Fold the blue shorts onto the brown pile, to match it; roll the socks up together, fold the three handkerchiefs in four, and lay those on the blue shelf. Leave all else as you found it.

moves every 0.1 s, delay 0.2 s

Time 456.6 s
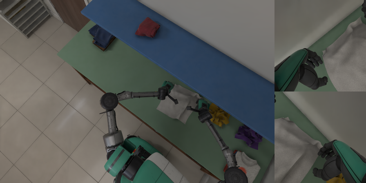C574 R606784305500600500542500591040t515520624i521574625m504574625r488575622l473577609e614708203 L555784335500600501439501420041t515481624i521426625m504425625r488425621l472424609e458714300

hold
hold
hold
R499499500
Re497495502
hold
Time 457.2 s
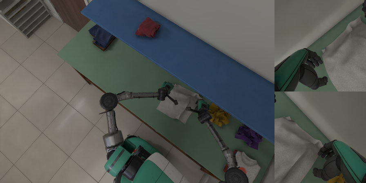C574 R605784304499600500542500591040t515520624i521574625m504574625r488575622l473577609e614708203 L554784334500600500440500420041t515481624i521426625m504425625r488425621l472424609e457714300

hold
R500499500
hold
R499501500 L500502499
R498505499500502499500 L500505497
R496510499501503499500 L500510496
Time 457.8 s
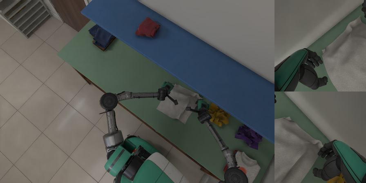C574 R605784304499600500542500591040t515520624i521574625m504574625r488575622l473577609e613706203 L554784334500600500440500420041t515481624i521426625m504425625r488425621l472424609e457714300

R495514499501505499500 L500514495501500500500
R495517499501505499500e502515505 L500517495
R497518499500504499500e503517504 L500519496501500499500
R499517499500503500500 L500518498
R499515500 L500516499
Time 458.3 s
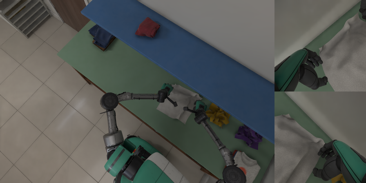C574 R603789304501600501548499588040t515520624i521574625m504574625r488575622l473577609e612709205 L554789332500600501440501420041t515481624i521426625m504425625r488425621l472424609e458716300

R499513500 L499512500
R500510500 L500509500
R501505500 L500505500
R500502499
hold
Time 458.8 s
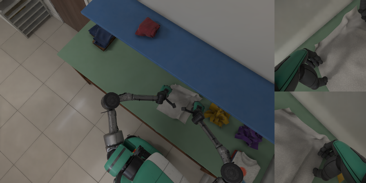C574 R603797304501600501550499587040t515520624i521574625m504574625r488575622l473577609e613714207 L554797332501600502440502420041t515481624i521426625m504425625r488425621l472424609e459719301

hold
hold
R500500500 L500501500
R500502500 L500502499
R500503500 L500503499
R500503500 L500503500
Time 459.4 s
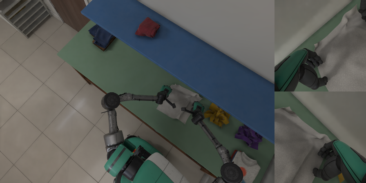C574 R603797304501600501550499587040t515520624i521574625m504574625r488575622l473577609e613715207 L554798332501600502440502420041t515481624i521426625m504425625r488425621l472424609e459720301

R500503500 L500504500
hold
R500504500
Lt501500500
hold
